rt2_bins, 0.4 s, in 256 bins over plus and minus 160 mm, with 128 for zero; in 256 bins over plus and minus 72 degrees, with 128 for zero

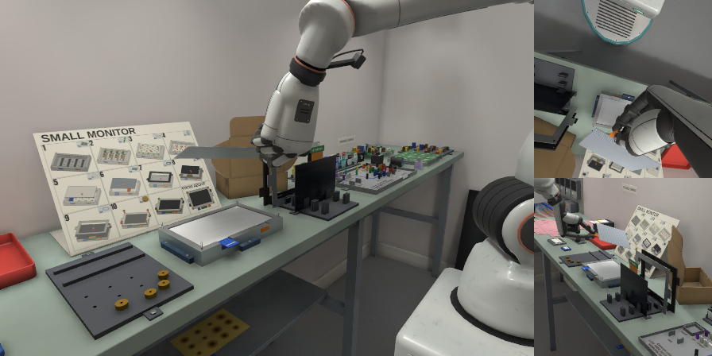R 517 122 234, 89 -23 -38, -32 27 -91, 0, tips 21 57 176, 34 73 178, 9 74 177, -14 60 80, -31 60 73. Base. Camera 34 639 339, 66 -70 -25, -73 -68 -2

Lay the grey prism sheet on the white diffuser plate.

0 123 126 59 112 130 154 255 128 128 128 128 128 128 128 128 128 128 128 128 128 128 128 128 128 128
